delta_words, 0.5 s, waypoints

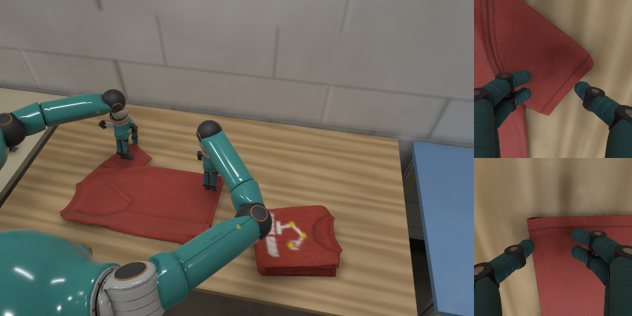R -80 1010 781, 1 100 6, -19 6 -98, 42, tips 0 -30 145, 12 29 147, -12 29 147. L -381 1007 916, 1 100 7, 19 -7 98, 51, tips 0 34 146, 12 -34 147, -12 -34 147. Base. Camera 1049, 0 76 65, 100 1 0

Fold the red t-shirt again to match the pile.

R down 21 away 2 tipnear 3 tipleft 1 close 1t500500500i500501500m500500500 L left 2 down 20 away 3 tipnear 3 tipleft 1 close 1t500500500i500500500m500500500
